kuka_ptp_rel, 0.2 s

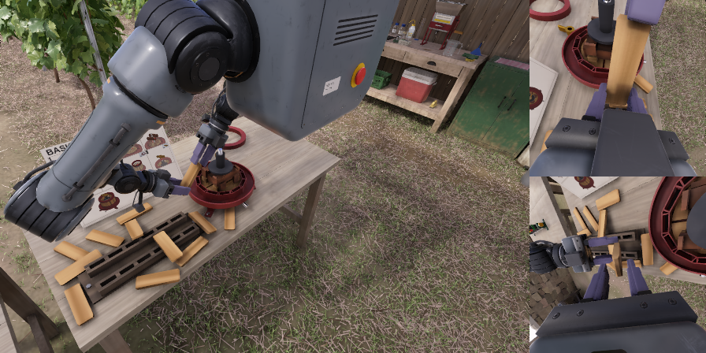R joints 63 32 -105 112 -32 -22 -28, 330 46 1037, 6 59 -81, -2 -81 -59, 34. L joints 17 44 -52 88 -53 11 7, 340 117 951, -7 -80 -59, -100 9 0, 39. Torso joints 656. Base. Camera -317 477 1610, 49 -60 -63, -73 -68 8

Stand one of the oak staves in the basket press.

R: PTP_REL {A1 -0.31, A2 -2.02, A3 -1.42, A4 -2.24, A5 1.74, A6 0.09, A7 -0.38}
L: PTP_REL {A1 -0.30, A2 0.22, A3 0.10, A4 0.06, A5 0.22, A6 0.46, A7 -0.37}
L: GRIP(0.4)
